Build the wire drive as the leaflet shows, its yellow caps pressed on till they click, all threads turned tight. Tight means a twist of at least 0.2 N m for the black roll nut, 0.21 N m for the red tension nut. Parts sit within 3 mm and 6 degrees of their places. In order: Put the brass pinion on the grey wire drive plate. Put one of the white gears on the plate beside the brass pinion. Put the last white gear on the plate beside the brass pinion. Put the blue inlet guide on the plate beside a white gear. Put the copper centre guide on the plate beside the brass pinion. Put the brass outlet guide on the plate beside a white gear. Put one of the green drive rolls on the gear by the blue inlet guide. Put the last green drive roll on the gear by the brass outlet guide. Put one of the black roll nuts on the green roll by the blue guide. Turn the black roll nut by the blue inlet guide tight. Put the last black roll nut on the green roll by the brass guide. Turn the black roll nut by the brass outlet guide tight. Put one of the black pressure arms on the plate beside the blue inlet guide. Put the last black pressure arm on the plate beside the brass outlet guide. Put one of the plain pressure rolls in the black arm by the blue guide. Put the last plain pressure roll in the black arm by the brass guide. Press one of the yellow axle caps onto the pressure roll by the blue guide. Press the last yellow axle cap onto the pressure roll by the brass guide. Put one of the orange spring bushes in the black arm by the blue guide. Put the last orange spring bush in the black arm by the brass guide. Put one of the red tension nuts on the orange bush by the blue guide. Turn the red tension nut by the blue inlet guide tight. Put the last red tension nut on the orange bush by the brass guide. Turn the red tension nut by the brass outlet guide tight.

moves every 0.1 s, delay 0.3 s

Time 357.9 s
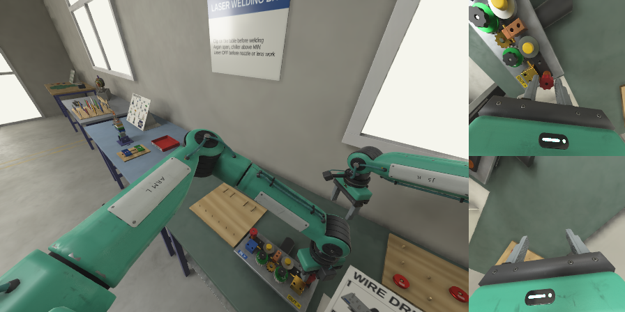C534 R598627353501600500490500599078e638546273 L557649307500600500597500524034e478556340

L499499500500452500500
L499499500500471500500
L498499499500490500500
hold
L499499499500500500482
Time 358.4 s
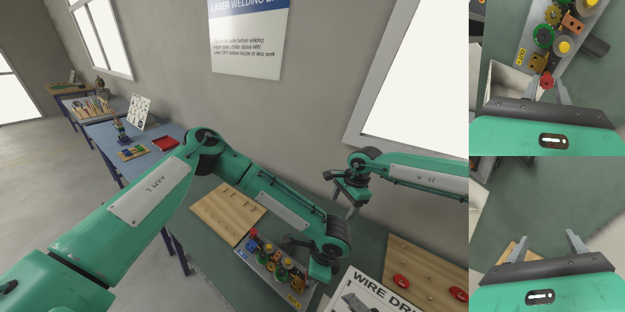C534 R598627353501600500490500599078e638546273 L557649308500600500540500592034e478555340

hold
hold
hold
L499499499500504500500
L499499499500522500500e500500500
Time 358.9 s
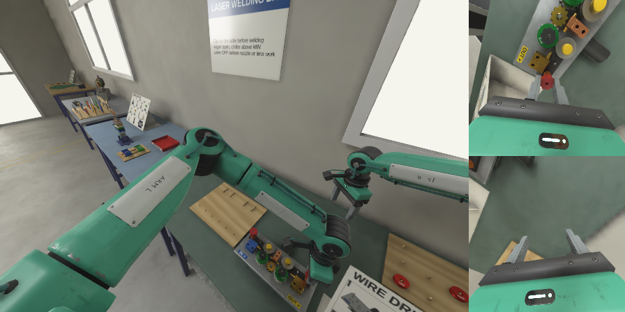C534 R598627353501600500490500599078e638546273 L557648308500600500536500593025e479555340

L499499499500541499500
L499499499500550499500e498503501
L499499499500551499500
L499499499500551499500e498503501
L499499499500551499500
